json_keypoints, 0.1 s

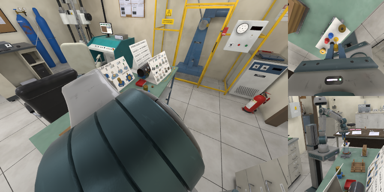R 362 82 1097, 0 0 -100, -35 -94 0, 14. Base. Camera -8 101 1528, 61 -44 -66, -59 -81 0
{"arm": {"points": [361.4, 82.2, 1216.6, 367.7, 98.0, 1096.6, 355.7, 65.8, 1096.6]}, "base": [0.0, 0.0, 0.000]}

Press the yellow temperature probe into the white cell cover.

{"arm": {"points": [361.3, 82.2, 1216.1, 365.1, 91.4, 1096.1, 358.1, 72.3, 1096.1]}}
